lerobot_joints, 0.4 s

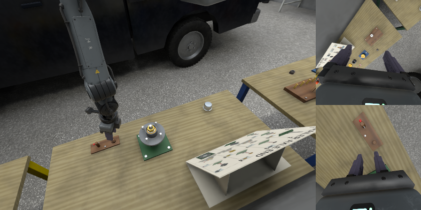R joints -2 94 -70 89 -24 -6 41, 108 -687 126, -11 -20 -98, -76 65 -5, 34. L joints -25 136 32 94 -69 39 -124, 518 386 634, 18 -10 -98, -94 -31 -14, 94. Torso joints 615. Base. Camera 545 -673 696, -58 34 -74, 58 81 -8
{"right_j1.pos": -1.6, "right_j2.pos": 94.1, "right_j3.pos": -70.3, "right_j4.pos": 89.2, "right_j5.pos": -24.2, "right_j6.pos": -6.4, "right_j7.pos": 40.8, "right_grip.pos": 36, "left_j1.pos": -25.1, "left_j2.pos": 135.7, "left_j3.pos": 31.6, "left_j4.pos": 93.7, "left_j5.pos": -69.3, "left_j6.pos": 39.1, "left_j7.pos": -124.2, "left_grip.pos": 100, "t1.pos": 614.9, "forward.pos": 0.0, "left.pos": 0.0, "turn_left.pos": 0.0}

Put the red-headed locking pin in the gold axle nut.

{"right_j1.pos": -5.8, "right_j2.pos": 88.1, "right_j3.pos": -73.6, "right_j4.pos": 74.6, "right_j5.pos": -15.9, "right_j6.pos": -3.8, "right_j7.pos": 20.9, "right_grip.pos": 36, "left_j1.pos": -25.1, "left_j2.pos": 135.7, "left_j3.pos": 31.6, "left_j4.pos": 93.7, "left_j5.pos": -69.3, "left_j6.pos": 39.1, "left_j7.pos": -124.3, "left_grip.pos": 100, "t1.pos": 614.9, "forward.pos": 0.1, "left.pos": -0.1, "turn_left.pos": 0.0}
